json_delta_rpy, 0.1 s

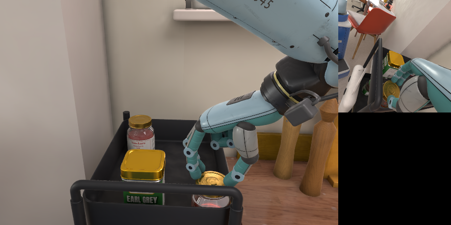R 192 -670 797, 5 0 -100, 90 43 4, 38, tips 17 38 145, 26 93 149, 5 95 150, -12 51 67, -26 50 60. Camera -78 -390 1069, 77 -51 -38, -55 -83 0

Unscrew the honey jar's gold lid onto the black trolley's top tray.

{"arm": {"position": {"x": 0.4, "y": 0.0, "z": 0.0}, "rotation": {"roll": -0.1, "pitch": 0.0, "yaw": 2.3}, "grip": 0.20}}
